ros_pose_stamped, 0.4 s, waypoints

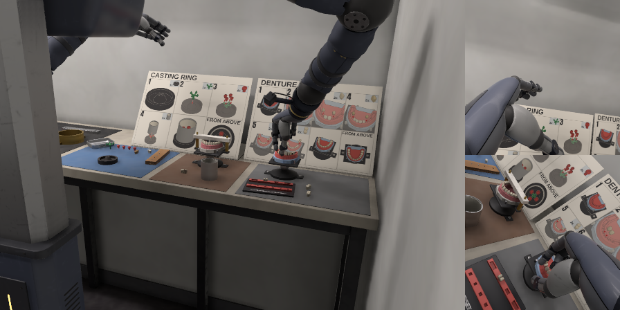R 428 -377 102, 6 6 -100, 84 54 9, 11, tips 15 29 125, 15 65 126, 7 43 74, -10 40 66, -21 39 60. L 561 36 394, 39 -74 -55, -92 -26 -29, 96, tips 15 12 123, 21 -106 124, 4 -106 125, -13 -107 122, -28 -104 102. Base. Camera -594 -497 410, 92 23 -31, 25 -97 3
right_pose: {position: {x: 0.4276, y: -0.3773, z: 0.1023}, orientation: {x: 0.480, y: 0.876, z: 0.042, w: 0.014}}
right_gripper: {position: 0.0105}
right_thumb: {thumb_x: 0.0150, thumb_y: 0.0288, thumb_z: 0.1247}
right_index: {index_x: 0.0153, index_y: 0.0653, index_z: 0.1260}
right_middle: {middle_x: 0.0067, middle_y: 0.0434, middle_z: 0.0742}
right_ring: {ring_x: -0.0098, ring_y: 0.0402, ring_z: 0.0659}
right_little: {little_x: -0.0209, little_y: 0.0393, little_z: 0.0596}
left_pose: {position: {x: 0.5611, y: 0.0357, z: 0.3945}, orientation: {x: 0.660, y: -0.583, z: 0.442, w: 0.170}}
left_gripper: {position: 0.0960}
left_thumb: {thumb_x: 0.0150, thumb_y: 0.0120, thumb_z: 0.1231}
left_index: {index_x: 0.0211, index_y: -0.1056, index_z: 0.1242}
left_middle: {middle_x: 0.0040, middle_y: -0.1062, middle_z: 0.1253}
left_ring: {ring_x: -0.0126, ring_y: -0.1069, ring_z: 0.1215}
left_little: {little_x: -0.0281, little_y: -0.1044, little_z: 0.1022}
base: {forward: 0.0000, left: 0.0000, turn_left: 0.000}

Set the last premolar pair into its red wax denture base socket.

right_pose: {position: {x: 0.3976, y: -0.3523, z: 0.0609}, orientation: {x: 0.674, y: 0.739, z: 0.009, w: 0.005}}
right_gripper: {position: 0.0100}
right_thumb: {thumb_x: 0.0150, thumb_y: 0.0289, thumb_z: 0.1247}
right_index: {index_x: 0.0152, index_y: 0.0652, index_z: 0.1259}
right_middle: {middle_x: 0.0067, middle_y: 0.0435, middle_z: 0.0744}
right_ring: {ring_x: -0.0099, ring_y: 0.0403, ring_z: 0.0656}
right_little: {little_x: -0.0215, little_y: 0.0393, little_z: 0.0590}
left_pose: {position: {x: 0.5609, y: 0.0356, z: 0.3947}, orientation: {x: 0.660, y: -0.583, z: 0.443, w: 0.170}}
base: {forward: -0.0001, left: -0.0001, turn_left: 0.000}
